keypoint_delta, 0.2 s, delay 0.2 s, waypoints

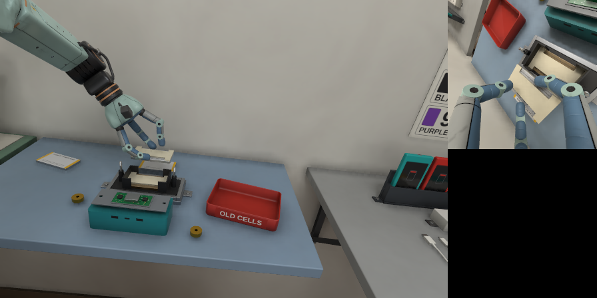R -146 329 643, 64 77 -2, -77 64 0, 46, tips 0 -26 144, 31 14 146, -31 13 146. Camera 1275, 5 44 90, 99 -12 0

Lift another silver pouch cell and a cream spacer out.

R499534561492506501515489501t500501500i487497496m513497496
